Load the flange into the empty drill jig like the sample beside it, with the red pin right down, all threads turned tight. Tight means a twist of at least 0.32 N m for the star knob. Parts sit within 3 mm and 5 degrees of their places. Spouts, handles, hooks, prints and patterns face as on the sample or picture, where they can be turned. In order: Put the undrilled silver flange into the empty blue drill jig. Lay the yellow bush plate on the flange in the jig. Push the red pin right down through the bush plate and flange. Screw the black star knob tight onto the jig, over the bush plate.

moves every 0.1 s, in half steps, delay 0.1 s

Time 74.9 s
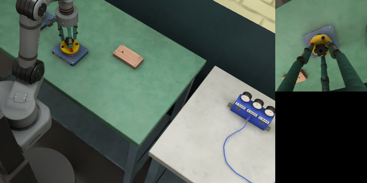C557 R448826537500600500401500515053e426727488

R500500500500394502500
R502500500500414502500
R500500500500436500475
R498500500500462500500
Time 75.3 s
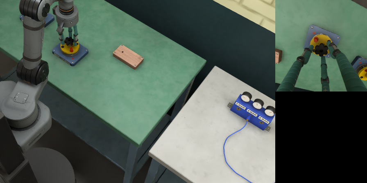C557 R448825537500600500415500447053e429727487

R500500500500482500500
hold
hold
hold
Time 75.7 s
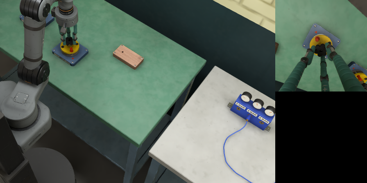C557 R448826537500600500423500436038e430727487

hold
hold
R500500502500528500500
R500500502500558500500
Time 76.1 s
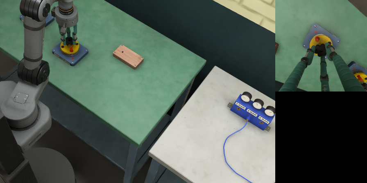C557 R448826537500600500421500438038e430727487

R500500502500584500500
R500500500500602500500
R500500500500610500500
R500500500500612500500
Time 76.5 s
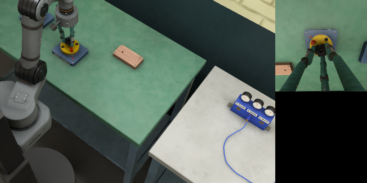C557 R448826537499600500400499500037e428727488

R500500502500612498500
R500500502498608500500
R500500500500486500500
hold
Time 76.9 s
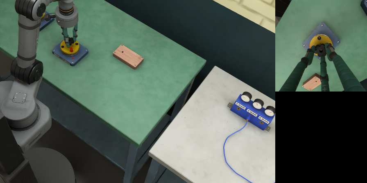C557 R448826537499600501423499564037e426727489

R500500500500470500500
hold
hold
R500500500500494500523
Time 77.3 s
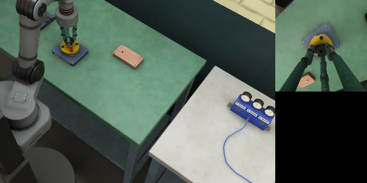C557 R448826537499600501411499545037e426727488

hold
hold
hold
hold
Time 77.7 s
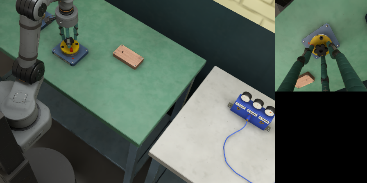C557 R448826537499600501410499543056e426727488

hold
R500500500500500500468
R500494500
R500486500
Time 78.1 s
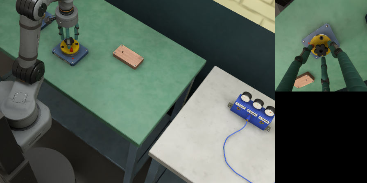C557 R448825537499600501410499543058e426727488

R500474500502500498505
R500464500504500498537
R498456496510500496500
R498456492516500494500
